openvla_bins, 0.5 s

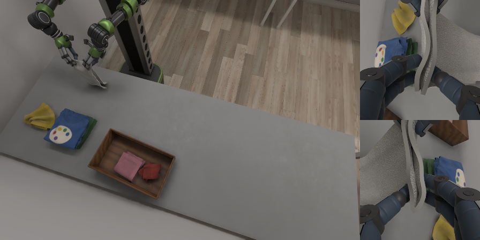R -626 -339 989, 33 89 33, -19 40 -89, 3, tips 0 -13 147, 12 7 148, -12 8 148. L -537 -313 980, -68 60 42, 20 -40 89, 3, tips 0 13 147, 12 -6 147, -12 -8 147. Base. Camera 1835, 1 -34 -94

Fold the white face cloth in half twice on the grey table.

138 90 117 125 127 127 0 128 128 128 128 128 128 128 128 128 138 90 117 125 127 128 0 128 128 128 128 128 128 128 128 128 128 128 128
